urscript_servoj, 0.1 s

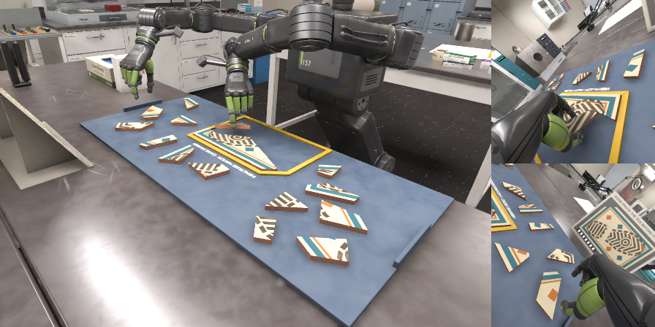R joints 95 61 -90 91 92 -57 1, 562 -295 84, 1 0 -100, 87 49 1, 33, tips 15 13 125, 15 80 125, 6 43 74, -10 40 66, -21 39 60. L joints 103 -8 -108 93 77 -116 146, 433 -7 47, 12 23 -97, -60 -76 -26, 15, tips 16 -26 124, 15 -67 125, 6 -45 63, -10 -43 56, -22 -42 51. Torso joints 403. Base. Camera 951 663 399, -56 -66 -49, -77 63 2
servoj([1.6574, 1.0635, -1.5686, 1.5863, 1.6013, -0.9901, 0.0126]) # right
rq_move(167) # right
set_thumb([0.015, 0.013, 0.125]) # right
set_index([0.015, 0.080, 0.125]) # right
set_middle([0.006, 0.043, 0.074]) # right
set_ring([-0.010, 0.040, 0.066]) # right
set_little([-0.021, 0.039, 0.060]) # right
servoj([1.7986, -0.1346, -1.8803, 1.6302, 1.3511, -2.0252, 2.5566]) # left
rq_move(215) # left
set_thumb([0.016, -0.026, 0.124]) # left
set_index([0.015, -0.067, 0.125]) # left
set_middle([0.006, -0.045, 0.063]) # left
set_ring([-0.010, -0.043, 0.056]) # left
set_little([-0.022, -0.042, 0.051]) # left
set_torso([0.403])
set_base([0.000, 0.000, 0.0000])

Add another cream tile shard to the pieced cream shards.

servoj([1.7987, -0.1255, -1.8776, 1.6418, 1.3463, -2.0166, 2.5546]) # left
rq_move(255) # left
set_thumb([0.016, -0.036, 0.122]) # left
set_index([0.017, -0.057, 0.122]) # left
set_little([-0.021, -0.042, 0.051]) # left
set_base([0.000, 0.000, 0.0001])
